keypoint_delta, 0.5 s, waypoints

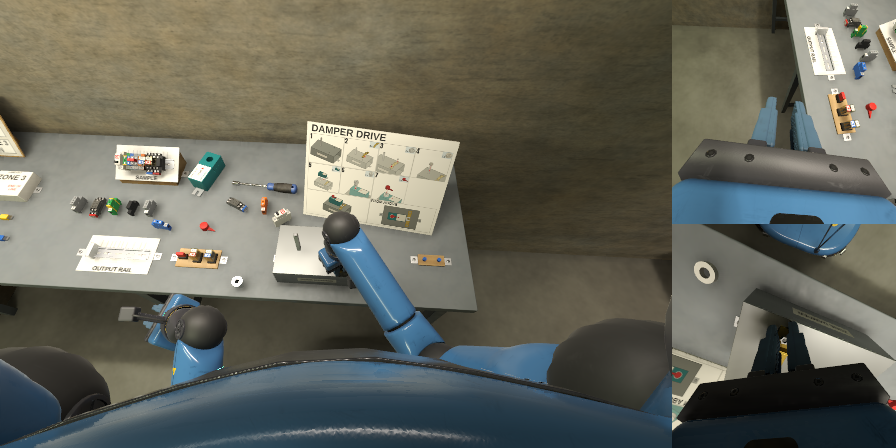R 9 784 300, 0 100 0, -86 0 -50, 14. L -386 676 148, -73 64 22, 30 0 95, 22. Base. Camera 881, 0 87 49, 100 0 0

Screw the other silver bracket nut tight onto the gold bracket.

R503500508475499515528499482 L500500501500501500500501500 B500500500
